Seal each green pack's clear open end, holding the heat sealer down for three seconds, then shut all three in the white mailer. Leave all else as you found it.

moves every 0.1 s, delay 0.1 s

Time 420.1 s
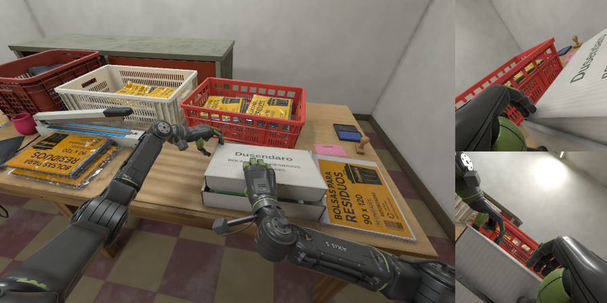C540 R516610344495573568495432573045t512516624i521575625m504576625r487576621l473578609e594604274 L487622397542589516432543440052t515487624i523421625m507420625r490459565l479460559e433600305 E510540

R500509500t501505500 L499507497
R500505500 L499507497i500507499
Rt502505500
R501501501
Rt503505500 Li500506500m500502501
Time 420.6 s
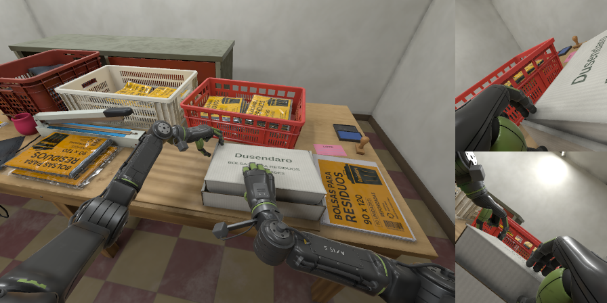C540 R516613344495574567495433574044t513517624i521575625m504576625r487576621l473578609e593606273 L487622397543589516432543440052t515487624i523421625m506419625r490459565l479460559e433600305 E510540

hold
Rt503505500
Li500505499
hold
Rt503505500 Lm500503500
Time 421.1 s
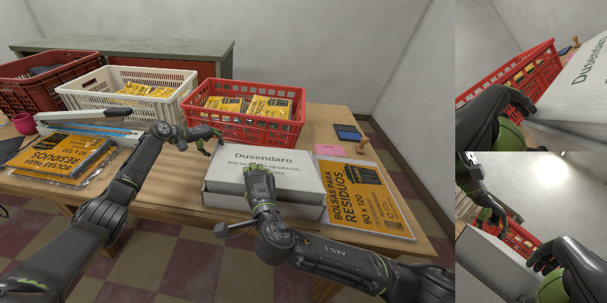C540 R516613344495574567495433574043t514517625i521575625m504576625r487576621l473578609e594606273 L487622397543589516432543440052t515487624i524422625m506419626r490459565l479460559e433600305 E510540

Li500504500
hold
Rt503506499 Li500503500
hold
Li500502500m500504499
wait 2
R499499500499500500500t503502500i500503500m500503500r500504500l500503500
R499498497498500500500 Li499502500m500505499
R498498493497500500500t503501500 Li499501500
R498498490496500500500 Lm500506499
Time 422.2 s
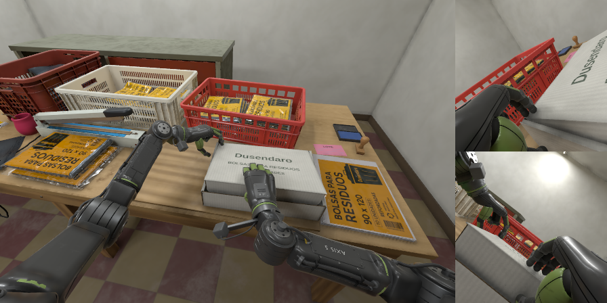C540 R516614343495575565494434575046t516517624i521577625m504578626r487578621l473581609e594606273 L487622397543589516432543440052t515487624i524421625m506418625r490459565l479460559e433600305 E510540

R497499488495500500500t501501500
R497499487496500500500t498498500
R498501489497500500500t498497500e499500501 L499506497
R498504491t498497500 L499504496i500501500m500506500
R499509493 L497500496m500507500
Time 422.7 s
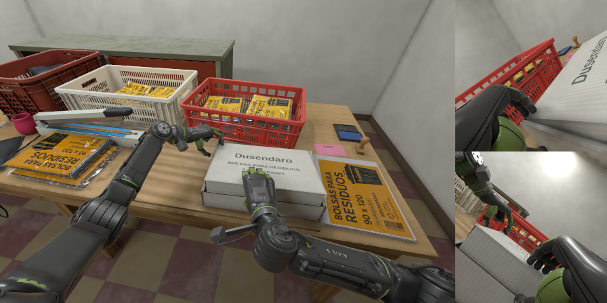C540 R515613337495580560495440580048t516517624i521580625m504580626r487580621l473581609e593606273 L487622396543589516432543441052t515487624i523421625m506418625r490459565l479460559e433600305 E510540

R499514495501500500500m500498499 L494495495499499501500i500500501
R500518496502500500500i500498500m500497499 L485489493500496498500
R500519496502500500500i500497500 L476484491501493495500i500499500
R500518497502500500500e502505493 L468481489501491492500m500497500
R500515498502500500500m501497500 L465482489501490491500m500495500
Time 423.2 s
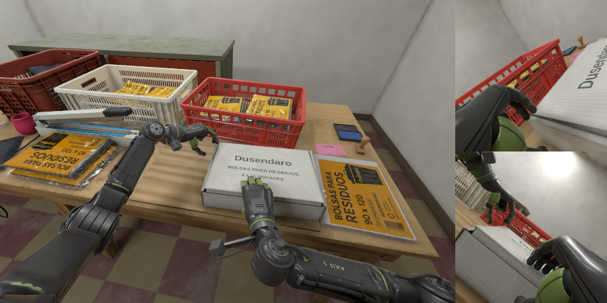C541 R514621334495579561495439579050t515515624i521579625m504580625r487580621l473581609e593610268 L481619394544588519437545437049t515487624i523421626m506425625r490459565l479460559e427603300 E510540

R500512499 L464484490502490491500
R501509499m501496500 L468486490502491492500
R501508499500500500500m500496500 L475489492501493494500m500499500
R501507500 L485493495500496496500
Rm500494500 L493497499500498498500
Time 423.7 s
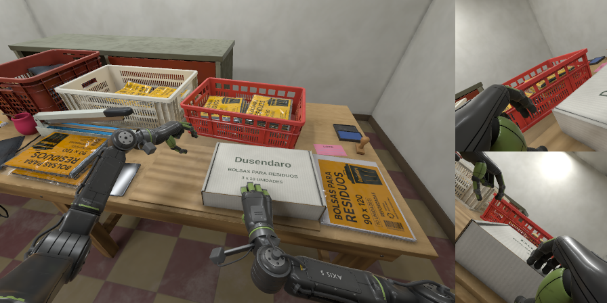C540 R515626335495576564495435576051t515515624i521580625m504581625r487580621l473581609e594611267 L464610390553580530456555429052t515487624i523420625m506420625r490459565l479460559e415608290 E510540

Rm500493500 L499499500
Ri499497500
Rm500493500
Rm500492500
Ri500496500
Rm501491500 L502499500
hold
Rm501491500
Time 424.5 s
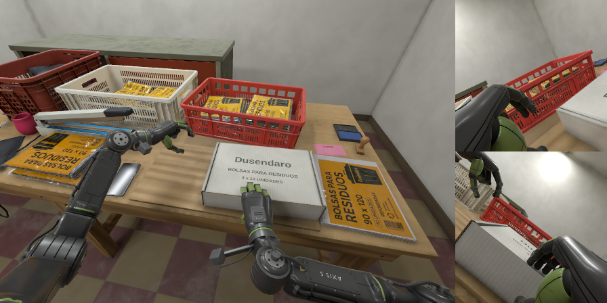C540 R514625335495576565495435576050t515515624i521579626m504581625r487580621l473581609e594611267 L463610389553579530458556429052t515487624i523420625m506420625r490459565l479460559e414609289 E510540

Rm500491500
Ri500497500m500490500
hold
R501506500t500493500i500505500m500498500r500507500l500507500
R503502501498500500500t500489500i500511500m500503500r500510500l500508500
R505496501499501500500i500512500m501505500
R509484502501502500500m500506500l500504499 L501499500
R513474501504502501500i500502500m500506500e508491504
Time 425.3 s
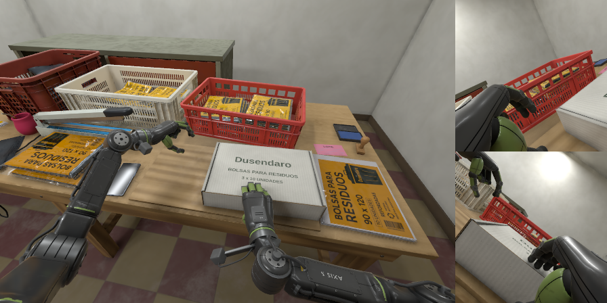C540 R515625335496576565495435576064t515506624i521588626m504583626r487588621l473589609e594611266 L463610389553579530458556429052t515487624i523420625m506420625r490459565l479460559e414609289 E510540

R522473499505503501500e516488500
R531475498504504500500m500503500
R541479498504504500500
R548483497504505500500e535483479 L501499499
R550485497504505500500e535479477
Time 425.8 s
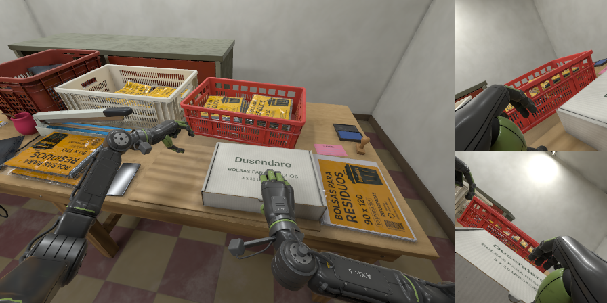C541 R529612335500571570500430571071t515504624i521590626m504589626r487589621l473592608e604605263 L463610389553579530458556429052t515487624i523420625m506420625r490459565l479460559e414609289 E510540

R549484497504505499500e534478475
R549484497504505499500e532477473
R550484497504505500500e530474471
R549485497503504500500
R550485497503505500500
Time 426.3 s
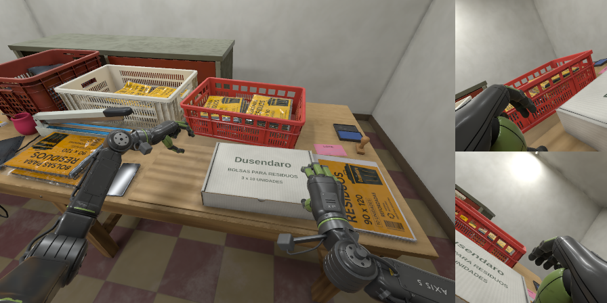C541 R556604334507566575506425566071t515504624i521590626m504589626r487589621l473592608e622593249 L463610389553579530458556429052t515487624i523420625m506420625r490459565l479460559e414609289 E510540

R547486496504505500500
R542487497503504499500
R531490498502503499500
R520493498502502500500
hold
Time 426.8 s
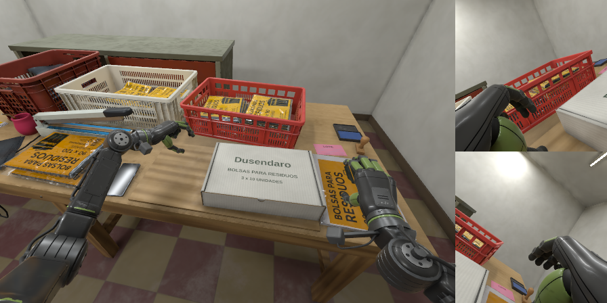C540 R580598334513562577510421561071t515504624i521590626m504590626r487589621l473592608e632580234 L463610389553579530458556429052t515487624i523420625m506420625r490459565l479460559e414609289 E510540

R503498499
hold
hold
R499499499
hold
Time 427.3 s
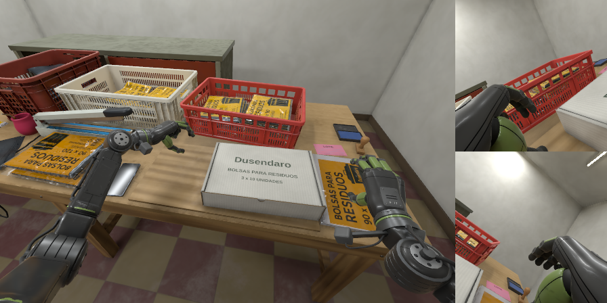C540 R582597334513561578511421560071t515504624i521590626m504590626r487589621l473592608e633578232 L463610389553579530458556429052t515487624i523420625m506420625r490459565l479460559e414609289 E510540

hold
hold
hold
hold
hold
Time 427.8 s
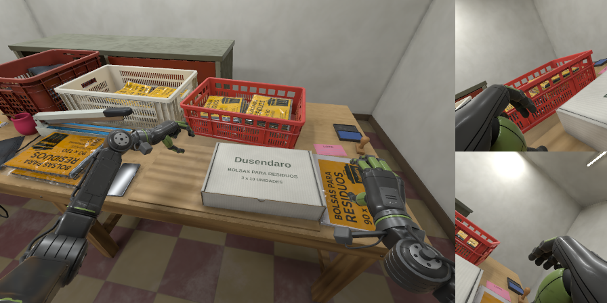C540 R582597334513561578511421560071t515504624i521590626m504590626r487589621l473592608e633578232 L463610389553579530458556429052t515487624i523420625m506420625r490459565l479460559e414609289 E510540

hold
hold
hold
hold
hold
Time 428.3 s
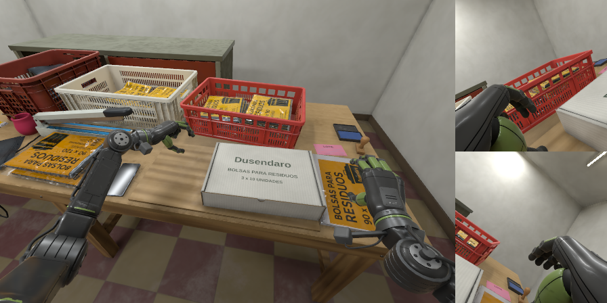C540 R582597334513561578511421560071t515504624i521590626m504590626r487589621l473592608e633578232 L463610389553579530458556429052t515487624i523420625m506420625r490459565l479460559e414609289 E510540

hold
hold
hold
hold
hold
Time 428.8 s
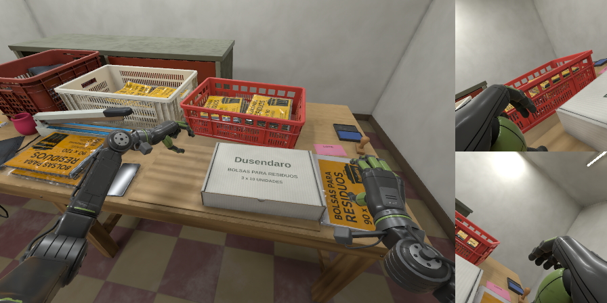C540 R582597334513561578511421560071t515504624i521590626m504590626r487589621l473592608e633578232 L463610389553579530458556429052t515487624i523420625m506420625r490459565l479460559e414609289 E510540

done
